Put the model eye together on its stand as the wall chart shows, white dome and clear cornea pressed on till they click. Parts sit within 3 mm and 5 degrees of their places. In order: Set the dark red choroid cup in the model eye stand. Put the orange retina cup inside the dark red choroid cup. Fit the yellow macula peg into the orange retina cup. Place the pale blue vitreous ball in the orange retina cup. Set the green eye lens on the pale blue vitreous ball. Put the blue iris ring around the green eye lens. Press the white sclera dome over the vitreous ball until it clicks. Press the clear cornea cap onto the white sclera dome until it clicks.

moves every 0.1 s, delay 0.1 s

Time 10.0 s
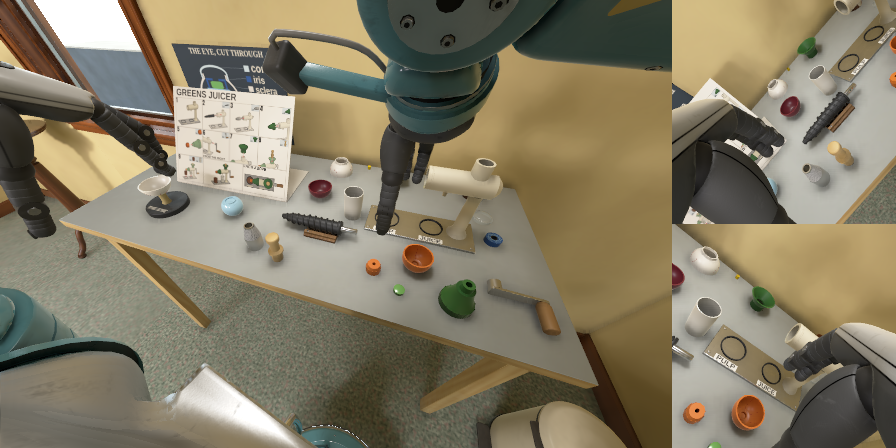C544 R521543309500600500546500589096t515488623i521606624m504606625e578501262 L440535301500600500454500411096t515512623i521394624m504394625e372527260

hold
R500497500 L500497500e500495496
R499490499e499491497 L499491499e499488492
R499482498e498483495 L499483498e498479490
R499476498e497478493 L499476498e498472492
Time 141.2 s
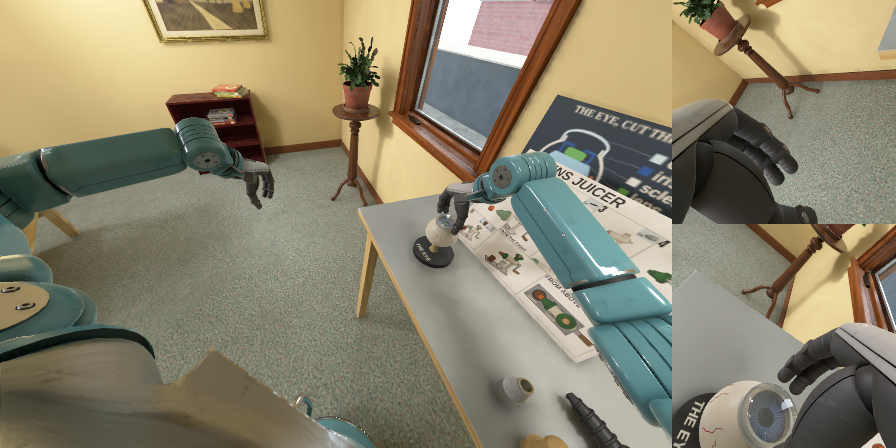C544 R575600359500600497498503600067t515506624i521588625m504587625e586566267 L452592371500600501471500404032t515477625i521430625m504430625e386542303

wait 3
R500496500
R500490500
R500479500
R500467500
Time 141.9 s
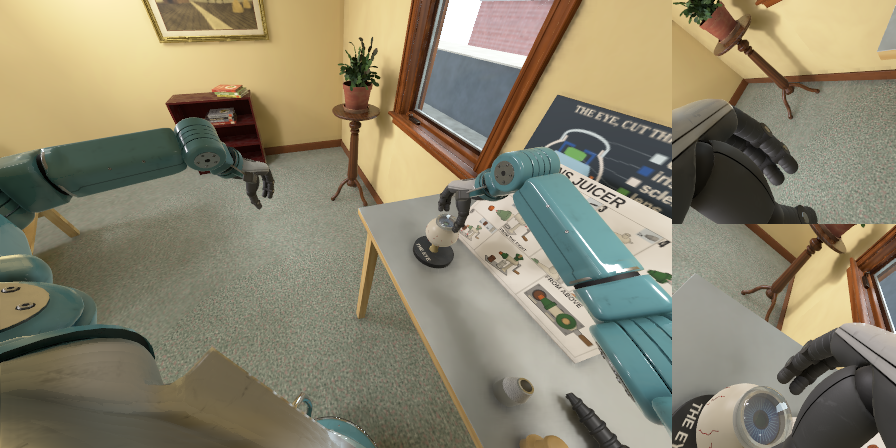C544 R575597359500600497498503600066t515506624i521588625m504587625e586565267 L452592371500600501471500404032t515477625i521430625m504430625e386542303

R500459500e504476506
R499456500
R500462500
R500472500
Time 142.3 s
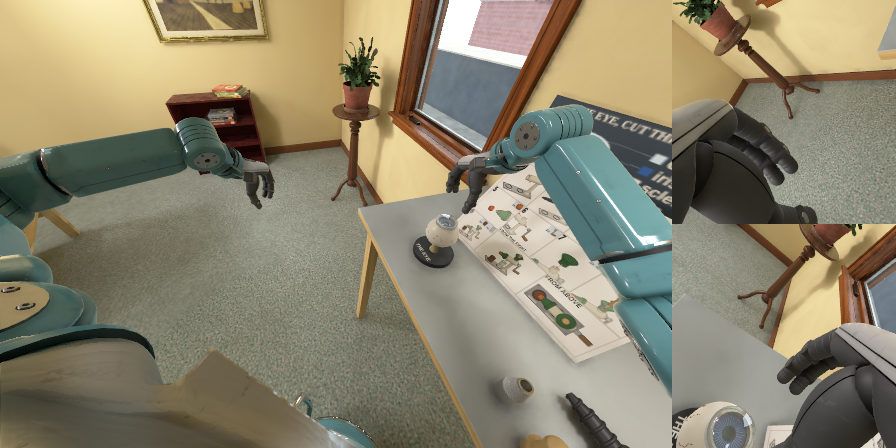C544 R575580360500600497498503600066t515506624i521588625m504587625e587556269 L452592371500600501471500404032t515477625i521430625m504430625e386542303

R500484500
hold
R500499500
hold
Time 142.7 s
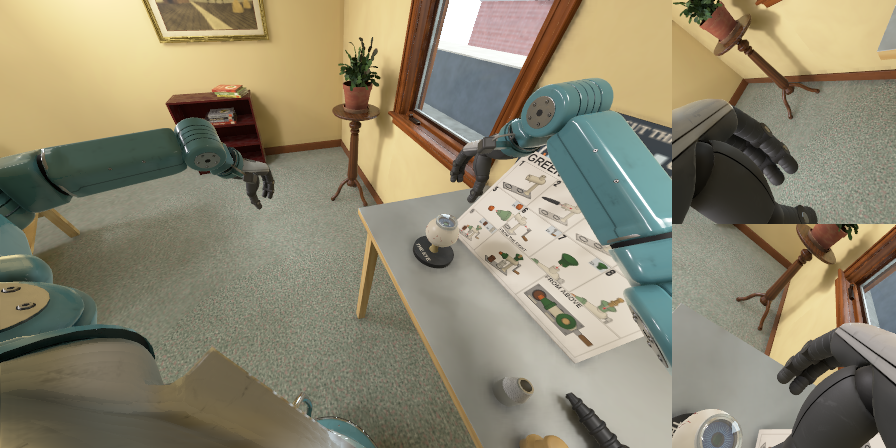C544 R575575359500600497498503600066t515506624i521588625m504587625e587552270 L452592371500600501471500404032t515477625i521430625m504430625e386542303

hold
hold
hold
hold
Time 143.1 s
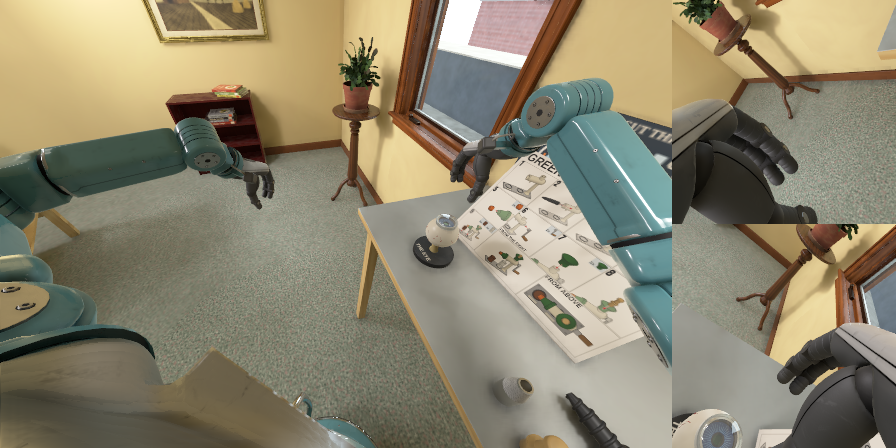C544 R575574359500600497498503600066t515506624i521588625m504587625e587552270 L452592371500600501471500404032t515477625i521430625m504430625e386542303

hold
hold
hold
hold
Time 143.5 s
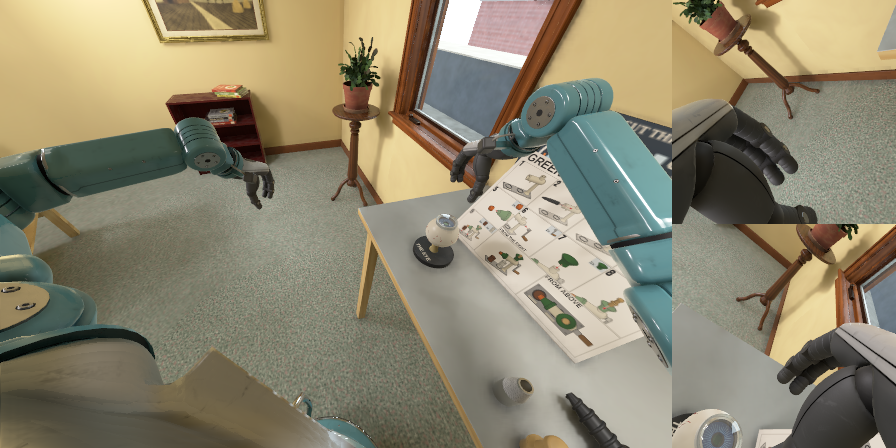C544 R575575359500600497498503600066t515506624i521588625m504587625e587552270 L452592371500600501471500404032t515477625i521430625m504430625e386542303

done
